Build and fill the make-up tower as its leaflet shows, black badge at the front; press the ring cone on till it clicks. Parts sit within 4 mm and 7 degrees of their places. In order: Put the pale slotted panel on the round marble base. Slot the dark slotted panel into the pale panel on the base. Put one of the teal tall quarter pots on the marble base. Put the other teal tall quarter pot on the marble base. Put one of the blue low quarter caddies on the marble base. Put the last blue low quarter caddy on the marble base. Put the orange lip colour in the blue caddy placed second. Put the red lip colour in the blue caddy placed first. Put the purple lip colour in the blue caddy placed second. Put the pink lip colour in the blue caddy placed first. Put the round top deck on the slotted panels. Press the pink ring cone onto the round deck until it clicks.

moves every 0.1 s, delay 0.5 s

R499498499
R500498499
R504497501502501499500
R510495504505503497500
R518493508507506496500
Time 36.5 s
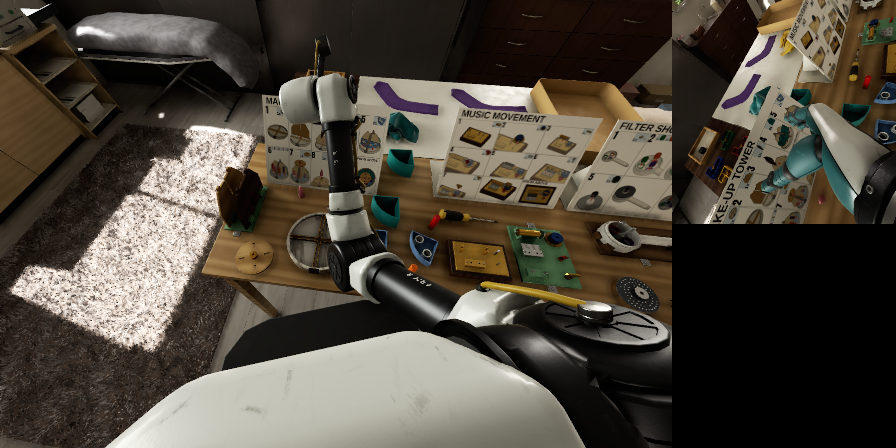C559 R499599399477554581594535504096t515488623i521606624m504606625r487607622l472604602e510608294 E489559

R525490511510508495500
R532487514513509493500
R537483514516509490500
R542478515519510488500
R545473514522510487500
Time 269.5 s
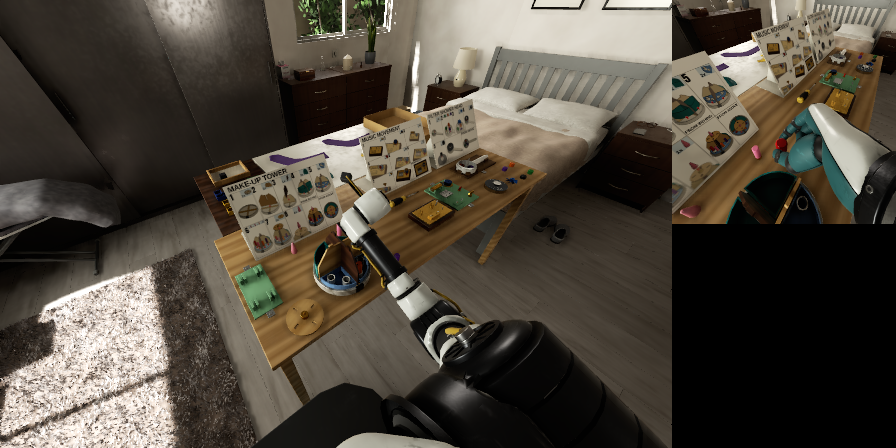C543 R512634407455582536562500578005t516533624i516562625m507545562r490544555l478542550e540624301 E466543

hold
hold
R495488501
R493474498
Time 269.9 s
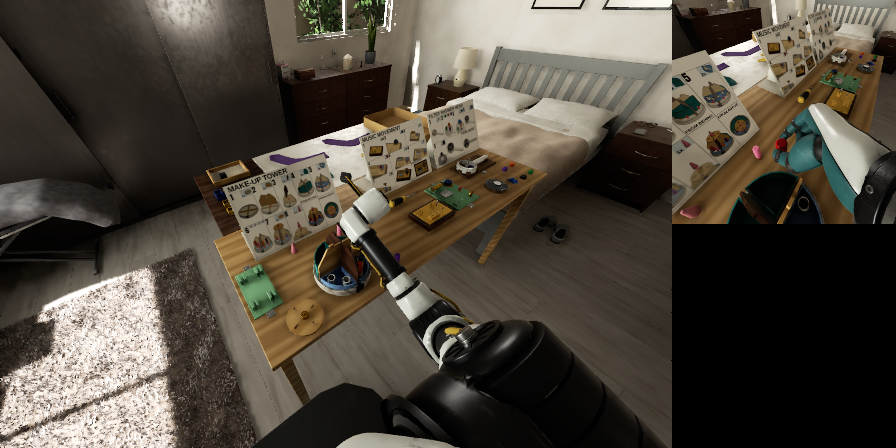C543 R512634407455582536562500578005t516533624i516562625m507545562r490544555l478542550e541624300 E466543

R487467487t501517494i503483494m500500501r500499500
R479472474500501500500t501515495i503485495
R468486459500501501500t501517494i503483494
R462500449499500502500t502521492i503480492
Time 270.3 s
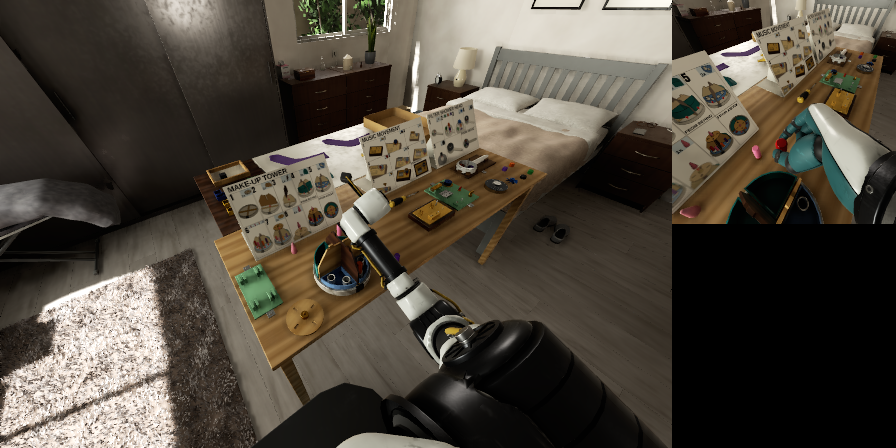C543 R512632407455582536562500578005t516533624i516562625m507545562r490544555l478542550e541623301 E466543

R464508442499501501500t502524491i503476490
R469513440t503527489i504473488
R476527447499501502500t504530487i505470486
R483541458499501503500t504533484i506468484
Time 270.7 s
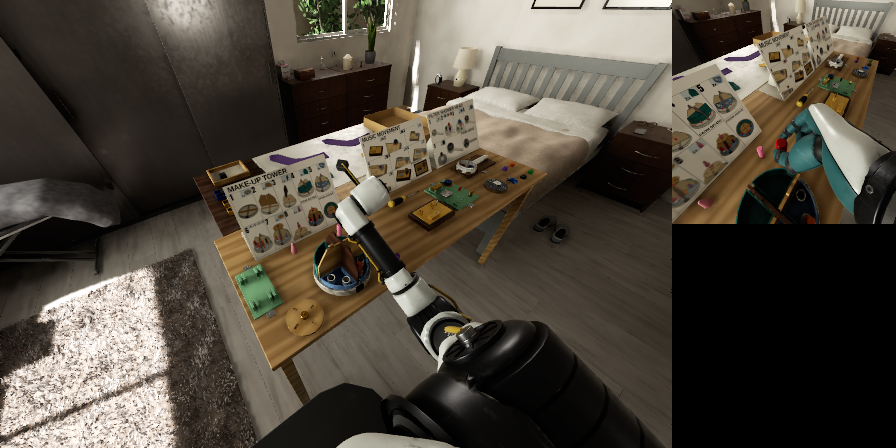C543 R506619396455581536563500578005t516533624i517562625m507545563r490543556l478542550e535625299 E466543

R489551472499501502500
R493553483499501501500t504527489i505474489m500500499r499501500
R495549490500501500500t503518493i503482493r499501499l500501500
R497541494t502514495i502485495
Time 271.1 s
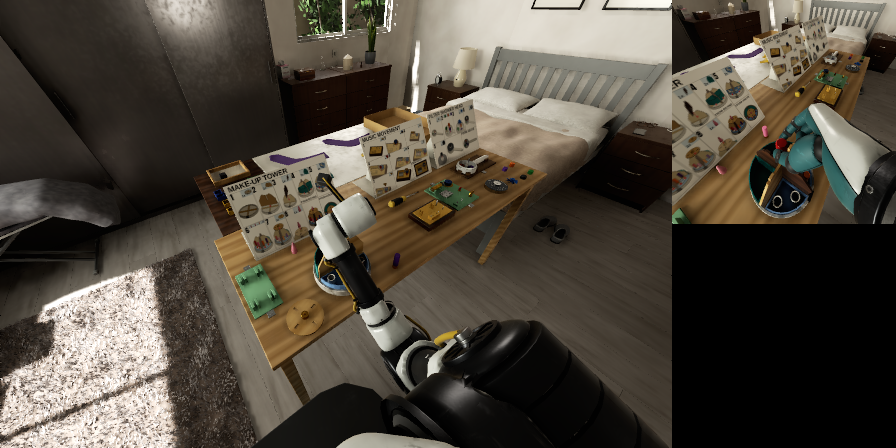C543 R498621374456582537564500577005t515533624i515561625m507545563r490543556l478542550e521635281 E466543

R498534495
R499527496
R499517497
hold
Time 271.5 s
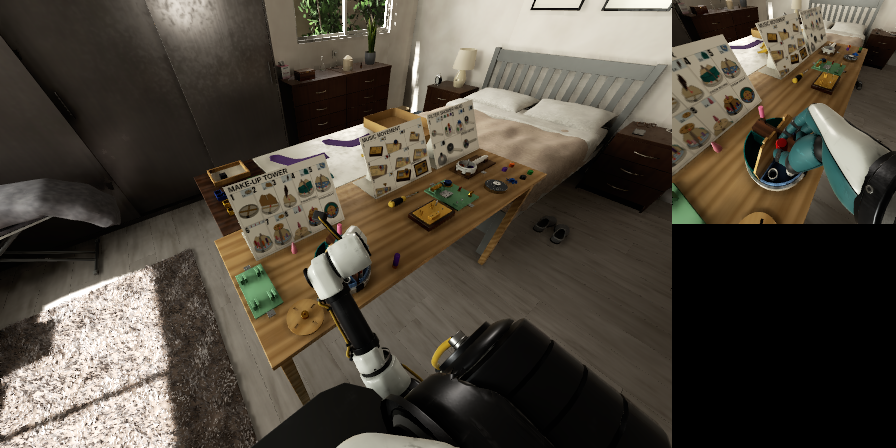C543 R497638366456582536564501577004t516534624i515562625m507545562r490543556l478542550e522638263 E466543

hold
hold
hold
hold
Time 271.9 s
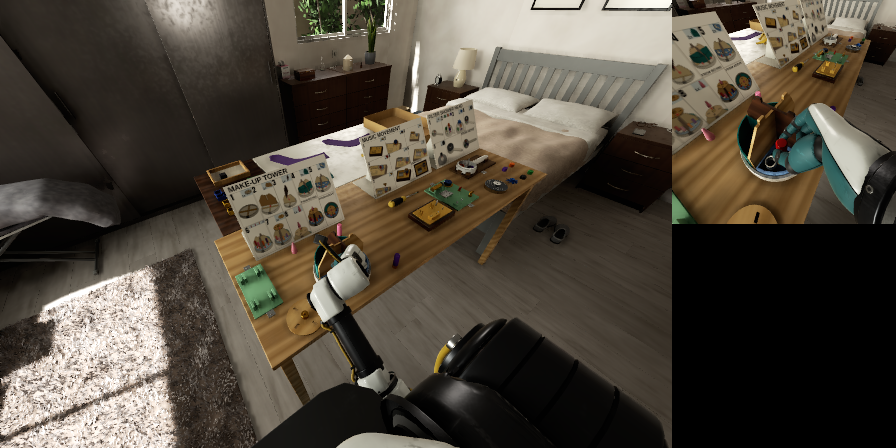C543 R497650364456582536564500577005t516533624i515562625m507545562r489544555l478543550e525638257 E466543

R497503501
R497505502
R497506502
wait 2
R496505503
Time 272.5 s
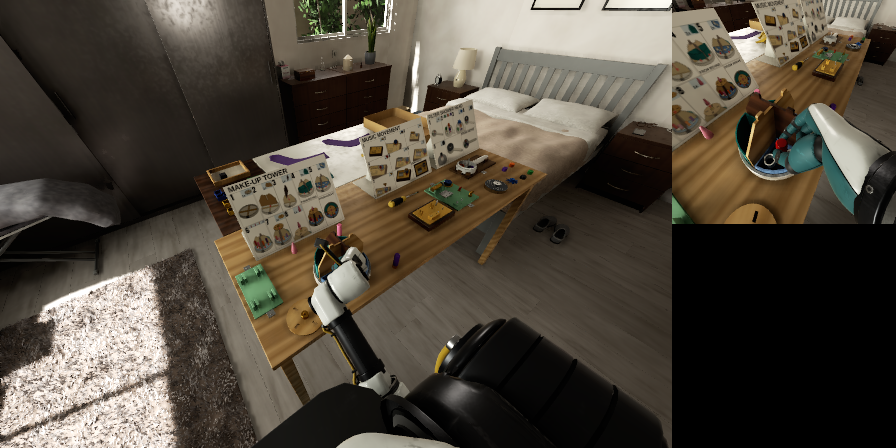C543 R497650364456582537564500577005t516533624i515562625m507545562r489544555l478543550e525638257 E466543

Rt501515495m500500501r500500501l501499501
hold
hold
R496505503501499499500
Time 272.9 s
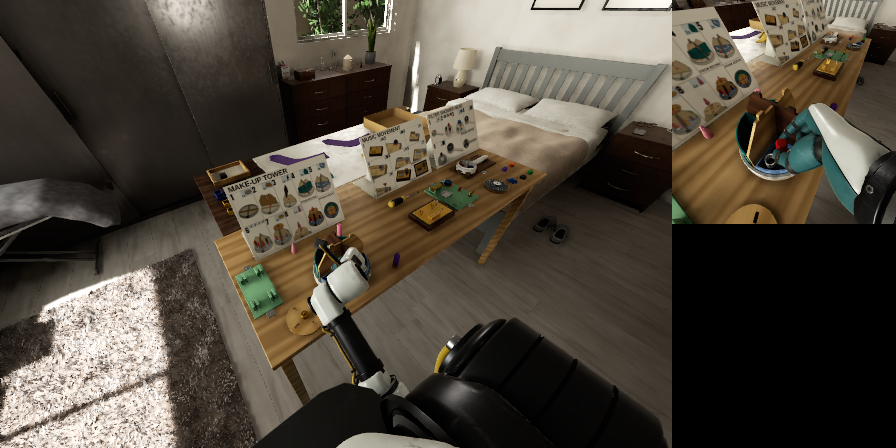C543 R496651364456582537564500577005t516533624i515562625m507545562r489544555l478543550e525638257 E466543

R493508505501497499500
R490510508500495500500
R490511509500495500500
R490511509500495500500
R492510507501496500500
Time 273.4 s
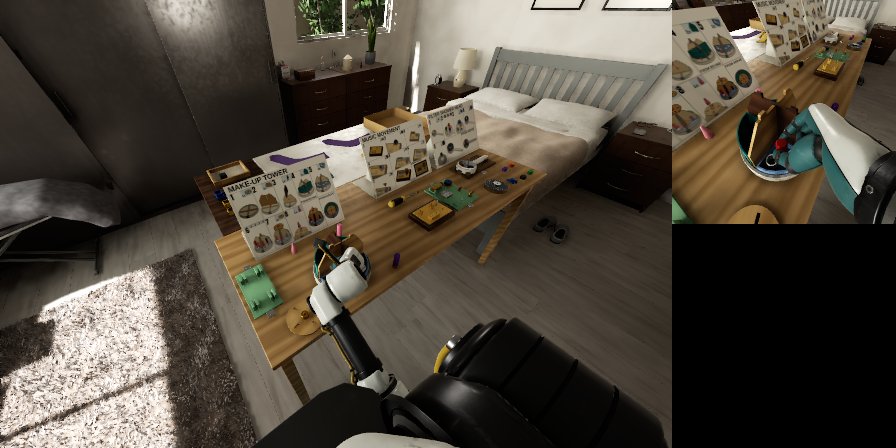C543 R496652365456582537564500577005t516533624i515562625m507545563r490544556l478542551e524638258 E466543

R494510505501497500500
R497511502
R498508501
hold
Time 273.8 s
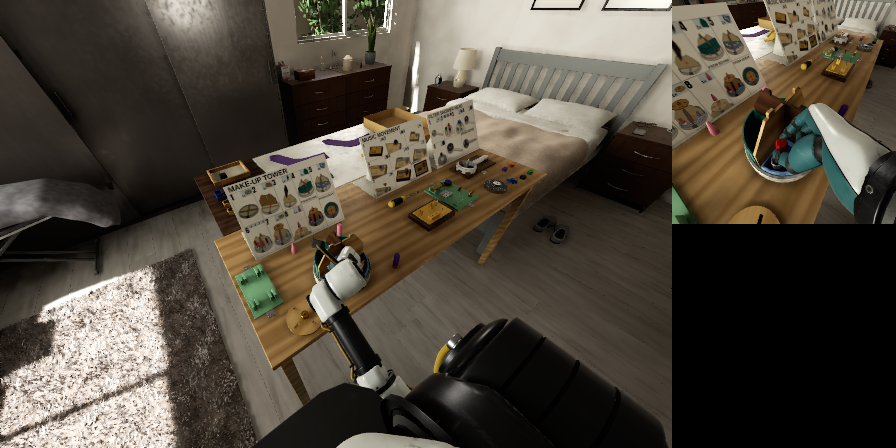C543 R492655368453582533558500582005t516533624i515562625m507545563r490544556l478542551e524638261 E466543

R498503501
hold
hold
hold
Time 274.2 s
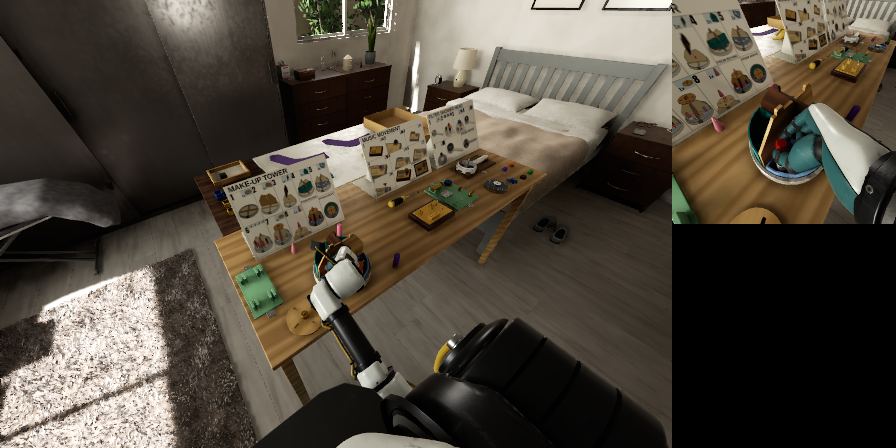C543 R491658369452582532555500583005t516533624i515562625m507545563r490544556l478542551e525638261 E466543

hold
hold
hold
R498504501
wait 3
R499504500
R499505500500500500500
R499506500
R499507501t500517495i503483494
R497501500t501520493i504479492
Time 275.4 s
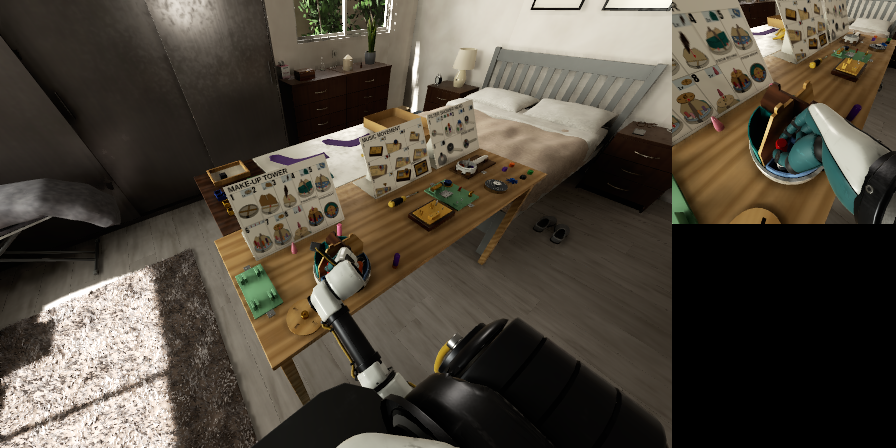C543 R491658370452582532555500583005t516533624i515562625m507545563r490544556l478542551e525638261 E466543

R497501500t501524491i504476490
hold
hold
Rt507523491i496477489
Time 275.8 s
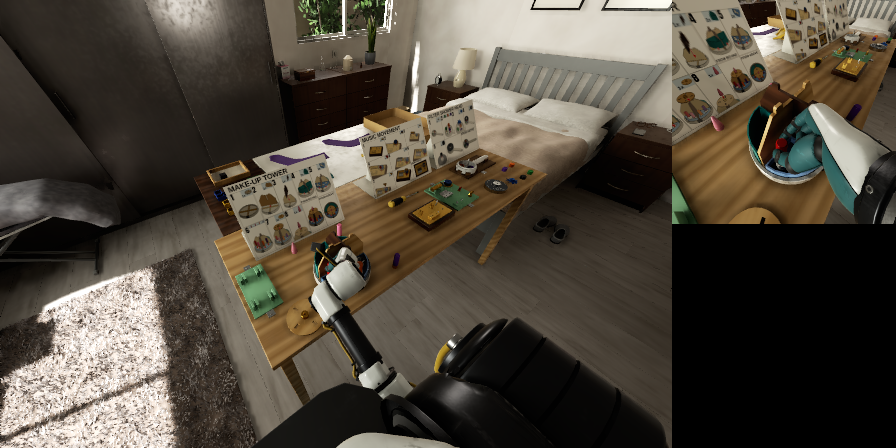C543 R491658370452582532555500584005t516533624i515562625m507545563r490544556l478542551e525638262 E466543

Rt511521492i494477489
Rt509519493i495480491
R499503501t508514496i499486495m500500499r500500499l500500499
R499504501t506515495
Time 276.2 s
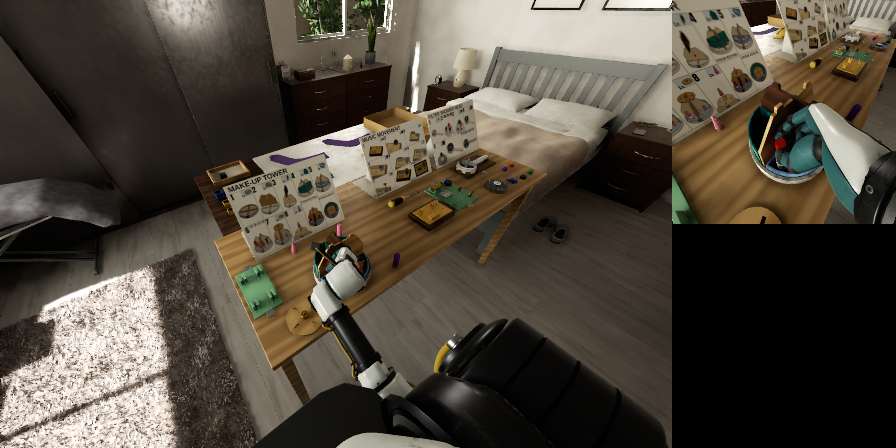C543 R491658369452582531555500584000t509537623i526559625m507545563r490544556l478542551e525638261 E466543

R499506501t505516495
Rt502517495
Rt501518494i503483494m499500501l500500501
Rt501522492i504480492
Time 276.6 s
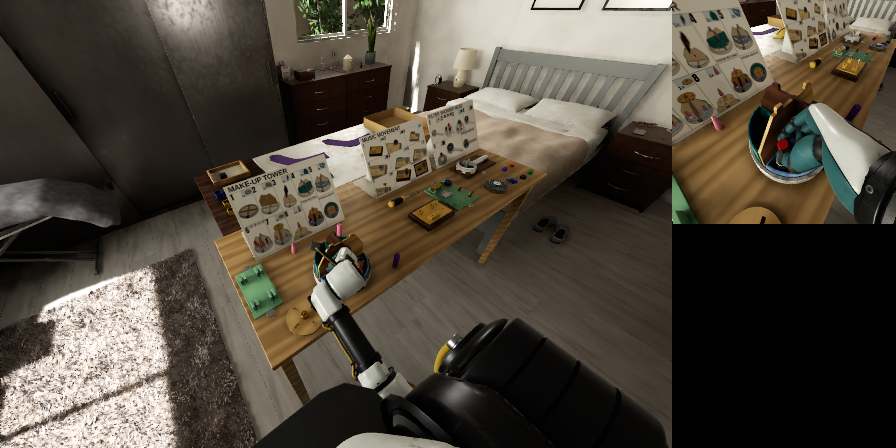C543 R491658369452582531555500584004t510533624i515561625m507545563r490544556l478542551e525638261 E466543

Rt501526490i504477490
R498503500t502528488i503474488l501500500
R498503501t504530487i502472486
R498503501t507532485i504468483
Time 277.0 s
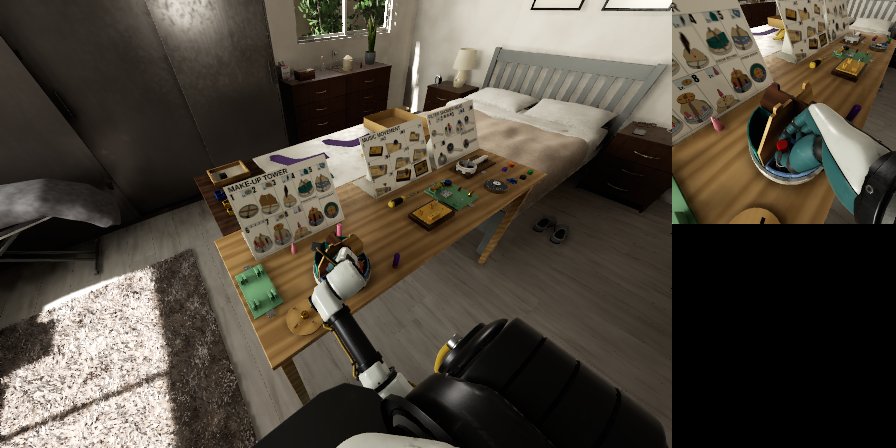C543 R491658370452582532555500584005t511533624i516561625m507545562r490543555l478542550e525638262 E466543

R498503502t511530486
Rt518524490i503478488
R499501502t509503501i499503504
Rt508505500i499502504
